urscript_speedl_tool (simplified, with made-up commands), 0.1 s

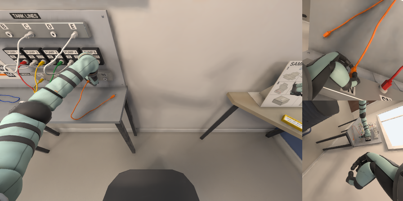R 439 219 208, 12 88 45, -97 0 26, 0, tips 15 31 91, 16 48 92, 6 37 63. L -400 411 505, -81 41 41, -45 -89 0, 3, tips 15 -26 90, 15 -47 92, 6 -38 52. Base. Head 0 43. Camera 1368, 0 77 64, 100 0 0

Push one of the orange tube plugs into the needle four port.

right: speedl(in_tool([0.000, 0.000, 0.000, 0.00, 0.00, 0.00]), a=5)
right: rq_move(255)
right: set_thumb([0.000, 0.000, 0.000])
right: set_index([0.000, 0.000, 0.000])
right: set_middle([0.000, 0.000, 0.000])
left: speedl(in_tool([-0.002, 0.010, 0.001, 0.00, 0.00, 0.00]), a=5)
left: rq_move(243)
left: set_thumb([-0.004, 0.069, 0.021])
left: set_index([-0.007, -0.070, 0.030])
left: set_middle([0.000, 0.000, 0.000])
set_base([0.000, 0.000, 0.00])
set_head([0.00, 0.00])
